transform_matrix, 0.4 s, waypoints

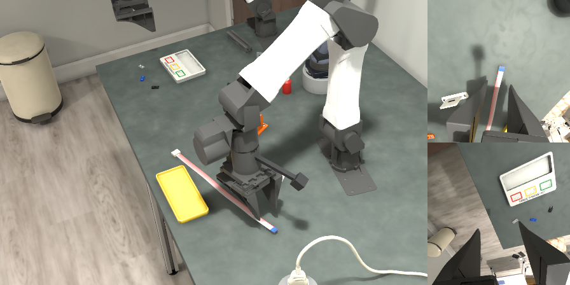R 397 -295 117, -1 -2 -100, -2 100 -2, 75. L 283 422 48, -2 10 -100, 90 43 2, 42. Camera 492 1200 950, -11 -74 -66, -97 23 -9
right matrix: -1.000 -0.020 -0.006 0.397 -0.019 1.000 -0.025 -0.295 0.007 -0.025 -1.000 0.117; gripper: 0.075
left matrix: -0.427 0.904 -0.020 0.283 0.899 0.427 0.095 0.422 0.095 0.022 -0.995 0.048; gripper: 0.042

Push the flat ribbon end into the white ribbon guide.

left matrix: -0.434 0.899 -0.056 0.287 0.892 0.438 0.116 0.422 0.128 0.001 -0.992 0.013; gripper: 0.028
